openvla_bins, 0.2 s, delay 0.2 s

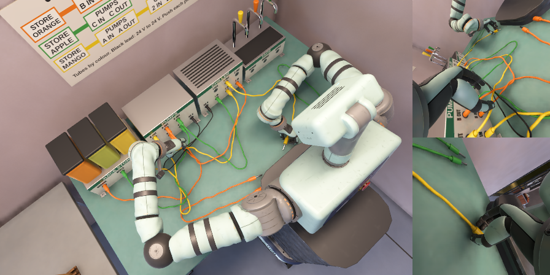R 340 7 1148, 8 47 88, 91 33 -26, 19, tips 13 23 104, 18 55 105, 4 55 105. L -110 53 1034, 4 30 95, -77 62 -16, 39, tips 13 -14 104, 17 -65 105, 3 -65 105. Base. Camera 1104, -10 -39 -92

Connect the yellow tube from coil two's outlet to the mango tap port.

128 128 128 128 128 128 28 128 129 128 128 127 128 128 126 128 128 128 128 128 128 128 124 128 128 128 128 128 128 128 128 128 128 128 128
